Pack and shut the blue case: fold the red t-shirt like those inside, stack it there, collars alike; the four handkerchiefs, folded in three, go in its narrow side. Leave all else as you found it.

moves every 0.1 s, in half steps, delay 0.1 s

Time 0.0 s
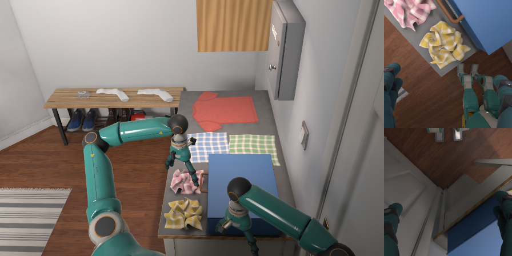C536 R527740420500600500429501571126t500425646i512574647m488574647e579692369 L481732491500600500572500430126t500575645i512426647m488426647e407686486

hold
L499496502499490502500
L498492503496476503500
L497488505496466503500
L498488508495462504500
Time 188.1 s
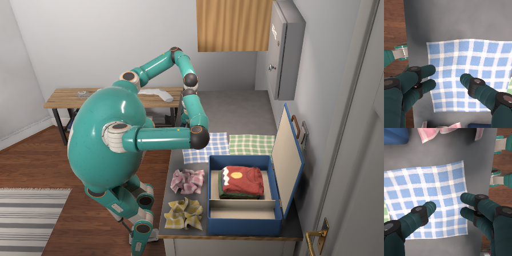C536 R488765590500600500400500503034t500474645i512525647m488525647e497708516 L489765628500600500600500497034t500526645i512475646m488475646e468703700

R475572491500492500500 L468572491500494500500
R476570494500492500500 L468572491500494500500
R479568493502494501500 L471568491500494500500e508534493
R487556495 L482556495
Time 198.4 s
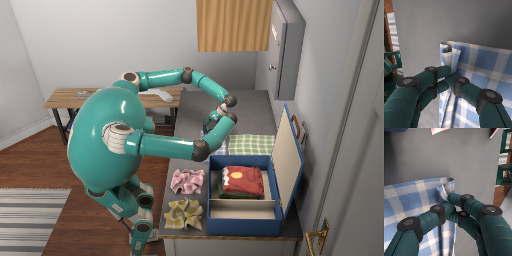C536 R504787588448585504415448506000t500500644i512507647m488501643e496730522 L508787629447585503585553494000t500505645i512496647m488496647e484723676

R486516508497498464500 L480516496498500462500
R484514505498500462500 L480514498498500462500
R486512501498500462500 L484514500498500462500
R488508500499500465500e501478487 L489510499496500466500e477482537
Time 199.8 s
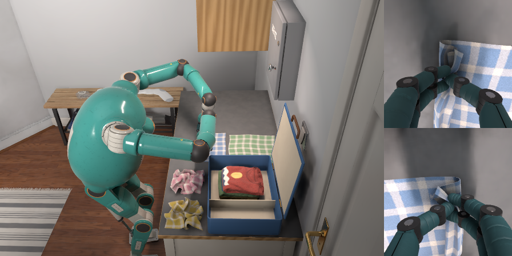C536 R501791589486599501401485506000t500500644i512507647m488501643e496725516 L504792628486599501599514493000t500505645i512496647m488496647e476718691

hold
hold
R503504499499500490500t500524483i500476487m500488493 L502504501499500493500t500484491i500514493m500513493
R504506500498500483500t500504494i500493494m500503499 L504506500499500486500t500499497i500499498m500499498
R506502501499500481500t500480501i500513499m500520503 L506504501499500481500t500518500i500482500m500482500
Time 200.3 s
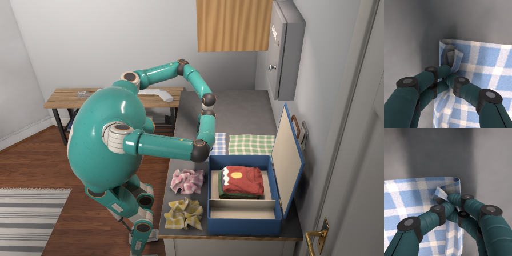C536 R502792589488599501401488506000t500500644i512507647m488501643e496725515 L504792627488599501599512493000t500505645i512496647m488495647e476717691

R507500499499500481500t500472502i500520500m500523504 L507500499499500481500t500524501i500477500m500477500
R507498499499500481500t500469503i500522501m500525504 L507498499499500481500t500524502i500477501m500478501
R507498499499500481500t500484502i500513501m500513502 L509498500499500481500t500512500i500487500
R510496499499500481500t500495500i500505500 L511496501497500480500t500504500i500495500m500492500
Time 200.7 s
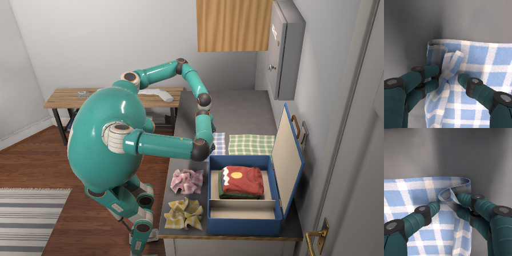C536 R503792589502600500400502506031t500475645i512524646m488523646e496723515 L506792627502600500600498493032t500526645i512476647m488477646e474717694

R512496500498500483500t500501500m500501500 L512496500499500481500
R514496499500500484500 L514496499498500483500t500499500i500501500
R516498500499500486500 L517498498499500486500m500501500
R522498498499500490500 L520498497499500490500m500503500
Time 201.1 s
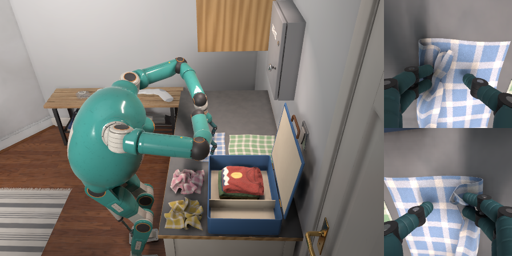C536 R506791589515599499401515506041t500470645i512528646m488528647e497722515 L509791627515599499599485493042t500530645i512471647m488469646e473716696

R523498499499500493500 L523498499499500493500
R526498498 L528498499
R529498498 L529498498
R529498498 L530498496
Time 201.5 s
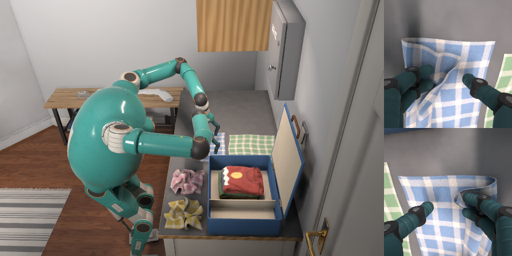C536 R511791588521598499402521506040t500471645i512528646m488528647e497721516 L514791627521598499598479494040t500529645i512472647m488472646e473717695

R529496498 L529496498
R528494499 L528494499
R528490499 L526488498
R526474498501500507500 L524474497501500507500
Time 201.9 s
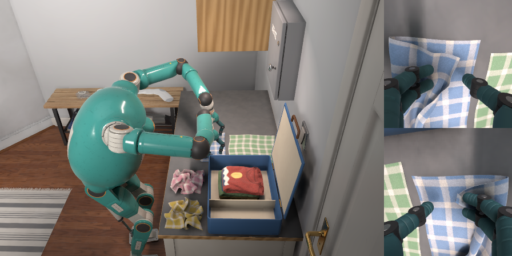C536 R517790588521598499402521506040t500471645i512529646m488528647e497721516 L520790627521598499598479494040t500529645i512472647m488472646e475717693

R523456499500500516500 L522456498500500516500e514472478
R517436498501500519500 L517436498501500519500
R512426500502500517500e501460503 L513424498502500517500
R505448498501500510500 L505448498501500510500
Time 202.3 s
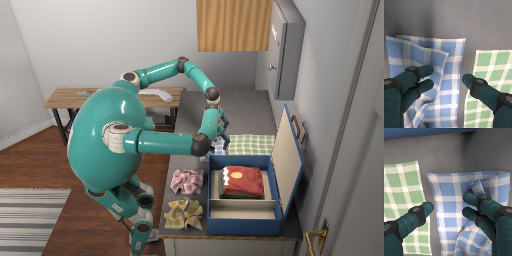C536 R522781588511599499401511506040t500471645i512528646m488528647e497717516 L525781626512599499599488494040t500529645i512472647m488472646e477712689

L500482500500500504500
R500500500
hold
hold
